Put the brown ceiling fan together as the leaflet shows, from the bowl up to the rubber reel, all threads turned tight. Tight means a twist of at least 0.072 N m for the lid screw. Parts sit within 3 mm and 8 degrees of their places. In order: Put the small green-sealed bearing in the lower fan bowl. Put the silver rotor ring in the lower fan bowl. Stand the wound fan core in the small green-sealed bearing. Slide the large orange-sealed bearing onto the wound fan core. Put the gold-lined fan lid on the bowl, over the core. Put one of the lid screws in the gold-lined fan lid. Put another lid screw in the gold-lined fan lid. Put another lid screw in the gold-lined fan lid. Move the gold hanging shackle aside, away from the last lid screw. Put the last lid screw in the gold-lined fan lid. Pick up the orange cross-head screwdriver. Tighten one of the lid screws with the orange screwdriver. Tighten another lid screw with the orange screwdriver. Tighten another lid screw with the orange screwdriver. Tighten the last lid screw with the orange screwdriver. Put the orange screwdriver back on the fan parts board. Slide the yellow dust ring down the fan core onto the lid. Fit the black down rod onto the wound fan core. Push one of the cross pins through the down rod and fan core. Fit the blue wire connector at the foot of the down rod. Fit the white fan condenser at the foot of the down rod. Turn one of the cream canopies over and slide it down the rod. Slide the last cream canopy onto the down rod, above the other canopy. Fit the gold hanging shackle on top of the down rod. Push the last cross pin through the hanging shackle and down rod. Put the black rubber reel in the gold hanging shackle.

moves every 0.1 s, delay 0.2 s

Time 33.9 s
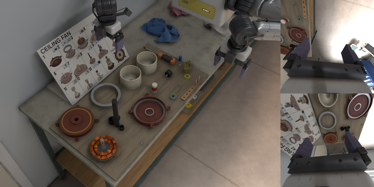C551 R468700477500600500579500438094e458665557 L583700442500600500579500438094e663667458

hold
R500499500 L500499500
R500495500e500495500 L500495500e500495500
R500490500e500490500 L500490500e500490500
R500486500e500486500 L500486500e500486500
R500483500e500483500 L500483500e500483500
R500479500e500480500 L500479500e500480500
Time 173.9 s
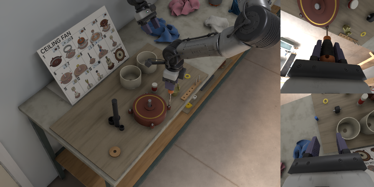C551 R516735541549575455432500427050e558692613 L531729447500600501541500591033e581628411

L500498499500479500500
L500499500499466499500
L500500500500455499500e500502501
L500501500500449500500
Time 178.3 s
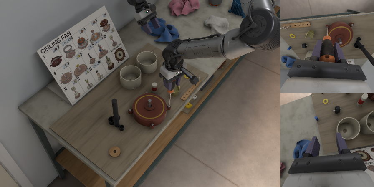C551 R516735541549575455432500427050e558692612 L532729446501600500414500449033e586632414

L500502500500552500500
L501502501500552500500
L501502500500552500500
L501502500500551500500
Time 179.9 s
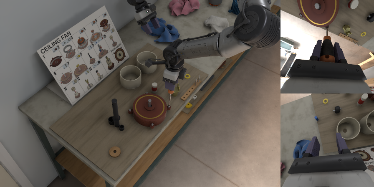C551 R516735541549575455432500427050e558692612 L532729447499600501541500591033e581628411

L500499500500488500500
L500499500500479500500
L500499500500466500500
L500499500500455500500
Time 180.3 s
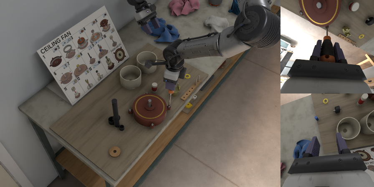C551 R516735541549575455432500427050e558692612 L532729447499600500531500595033e581628411

L500499500500449500500
L500499500500446499500
L500500500500446500500
L500500500499446500500e500502501
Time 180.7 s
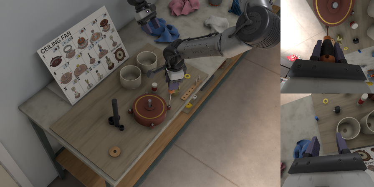C551 R516735541549575455432500427050e558692612 L532729447499600500468500595033e583629412

L501500500500446500500
L500500500500446500500
L501500500500446499500
L500500500500446499500
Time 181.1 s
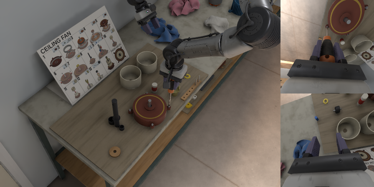C551 R516735541549575455432500427050e558692612 L532729447500600500409500540033e584629412

L500500500500446500500
L500500500500446500500
L500500500500446500500
L500500500500446500500
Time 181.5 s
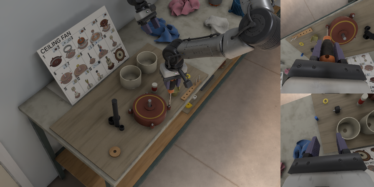C551 R516735541549575455432500427050e558692612 L532729447500600500405500469033e586631413

L500500500500446500500
L500500500500446500500
L500500500500446500500
L500500500500446500500
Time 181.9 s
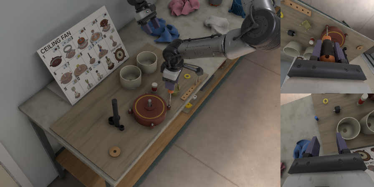C551 R516735541549575455432500427050e558692612 L532729447500600500468500405033e588633414

L500500500500446500500e502502501
L500500500500446500500
L500500500500447500500
L500500501499450500500
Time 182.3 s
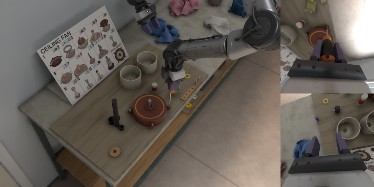C551 R516735541549575455432500427050e558692612 L532729447500600501539500408033e589634415

L500499500499461500500
L500500500500474500500
L500502499500487500500
L500503500500497500500
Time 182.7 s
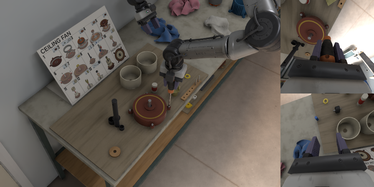C551 R516735541549575455432500427050e558692613 L532729447500600500594500466033e591636416

L500503500500508500500
L501503500500519500500
L501503500500532500500
L501503500500543500500
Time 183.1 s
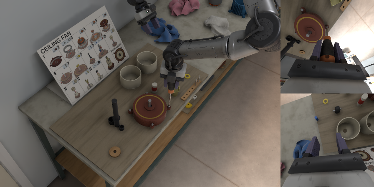C551 R516735541549574455432500427050e558692612 L532729447501600501596500473033e592636416

L500503500500549500500
L500503500500551500500
L501503501500552500500
L501503501500552500500
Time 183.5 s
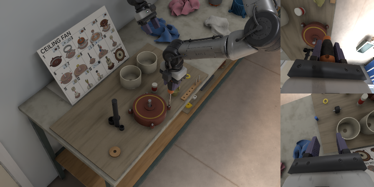C551 R516735541549574455432500427050e558692612 L532729446501600501572500431033e590635415

L501503500500552500500
L501503500500552500500
L501503500500551500500
L500502500500552500500e493496498
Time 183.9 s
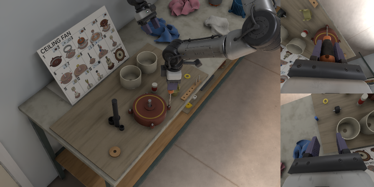C551 R516735541549575455432500427050e558692612 L532729446501600500493500400032e588633414

L500502500500551500500
L500502500500551500500
L501502501500551500500
L501502501500551500500
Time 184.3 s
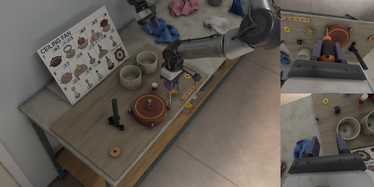C551 R516735541549574455432500427050e558692612 L532729446501600500425500434032e586632413

L501502500500551500500
L501502500500551500500
L501502500500551500500
L500502500500551500500
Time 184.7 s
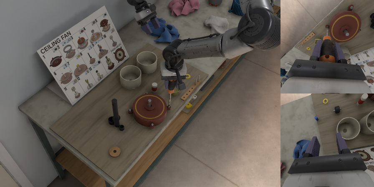C551 R516735541549575455432500427050e557692612 L532729447500600500400500505032e584631413

L500502500500551499500
L501502500500551500500
L501502500500551500500
L501502500500551500500
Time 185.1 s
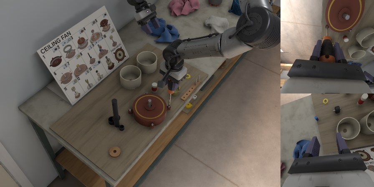C551 R516735541549575455432500427050e557692612 L531729447500600500432500573032e583629412

L501502500499550500500
L501502500500546500500
L500502500500536499500
L500502500499525500500
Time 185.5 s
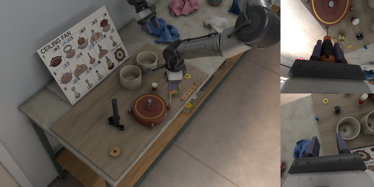C551 R516735541549575455432500427050e557692612 L532729447499600500502500600032e582628412

L501502500499513500500
hold
L501502499500501500500
hold
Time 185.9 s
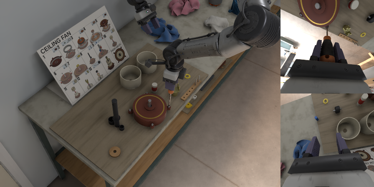C551 R516735541549575455432500427050e557692613 L532729447499600500540500592033e581628411

L500502500
hold
L500500500499497500500
L501499500499493500500
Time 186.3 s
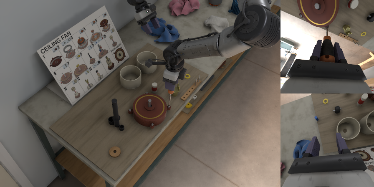C551 R516735541549575455432500427050e557692612 L532729447499600501541500591033e581627411

L501498500500487500500
L500499499500479500500e499498499
L500500500500466499500
L500500500499454499500
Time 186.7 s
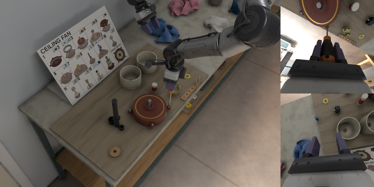C551 R516735541549575455432500427050e557692612 L532729447499600500531500595033e581627411

L500500500499449500500
L501500500500447500500
L500500500500446500500
L500500500499446500500
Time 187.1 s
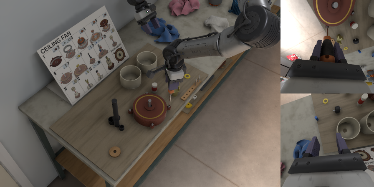C551 R516735541549575455432500427050e558692612 L532729447500600500468500595033e582628412

L500500500499446500500
L500500500500446500500
L500500500500446500500
L500500500500446500500
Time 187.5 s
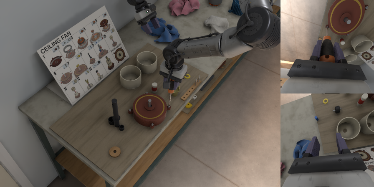C551 R516735541549575455432500427050e558692612 L532729447500600499409500540033e584630412

L500500500500445500500
L500500500500446500500
L500500500500446500500
L500500500500446500500e502502501
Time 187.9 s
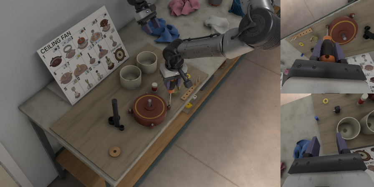C551 R516735541549575455432500427050e558692612 L532729447500600499405500470033e586631413

L500500500500446500500
L500499500500446500500
L501500500500446500500
L500500500500446500500
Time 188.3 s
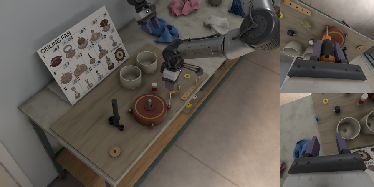C551 R516735541549575455432500427050e558692612 L532729447500600500458500409033e587633414

L500500500500446500500
L500500500500446500500
L500500500500447500500
L500500500500450500500e503501501
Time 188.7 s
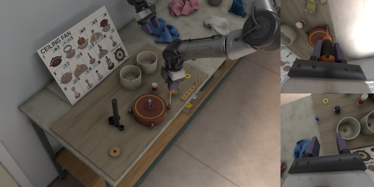C551 R516735541549575455432500427050e558692612 L532729447501600500548500412033e589634415

L500500500500461500500
L500500500500474500500
L500501500500487500500
L500503500500498500500
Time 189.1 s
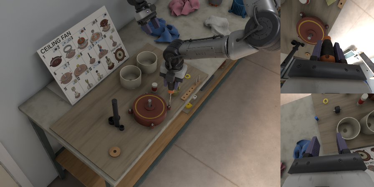C551 R516735541549575455432500427050e558692612 L532729447500600501592500461033e591635416

L500503500500508500500
L500503500500518500500
L501503500500532500500
L501502500500543500500
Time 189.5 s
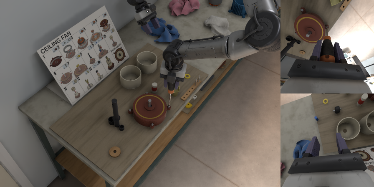C551 R516735541549574455432500427050e558692612 L532729446500600501596500472033e591636416

L501502500500549500500
L500502500500551500500
L500502500500552500500
L500502501500552500500
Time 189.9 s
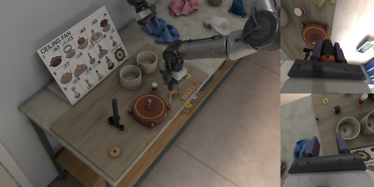C551 R516735541549575455432500427050e558692612 L532729446500600501565500424032e590635415

L501502501500551500500
L501502500500551500500
L500502500500552500500
L500502500500552500500
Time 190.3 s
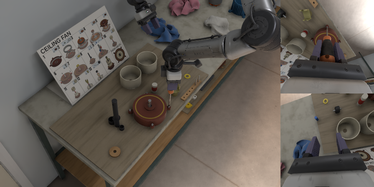C551 R516735541549575455432500427050e558692612 L532729447501600500493500400032e588633414

L500502500500551500500
L501502500500551500500
L501502501500552500500
L501502500500552500500e493496498
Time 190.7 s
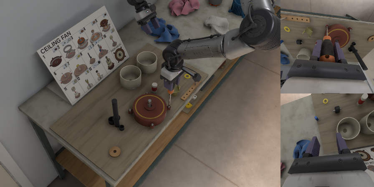C551 R516735541549575455432500427050e558692612 L532729446501600500432500426032e586632413

L500502500500551500500
L500502500500551500500
L501502501500552500500
L501502500500551500500
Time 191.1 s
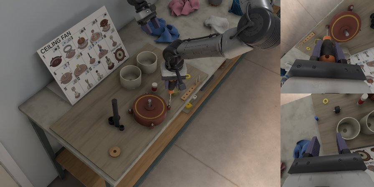C551 R516735541549574455432500427050e558692612 L532729446500600500400500504032e584630413

L501502500500551500500
L501502500500552500500
L500502500500552500500
L500502500500551499500
